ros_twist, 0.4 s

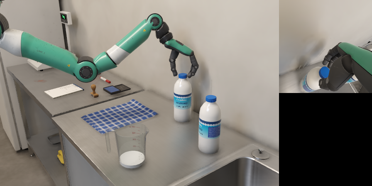R 795 -356 1150, -1 0 -100, 63 -77 -1, 47, tips 21 24 154, 34 92 155, 9 92 154. Camera -92 -1353 1587, 50 78 -37, 83 -56 -5

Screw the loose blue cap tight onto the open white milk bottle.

twist: {linear: {x: -0.003, y: 0.000, z: 0.002}, angular: {x: -0.01, y: -0.01, z: 1.83}}
gripper: {position: 0.047}
thumb: {thumb_x: 0.000, thumb_y: 0.000, thumb_z: 0.000}
index: {index_x: 0.000, index_y: 0.000, index_z: 0.000}
middle: {middle_x: 0.000, middle_y: 0.000, middle_z: 0.000}
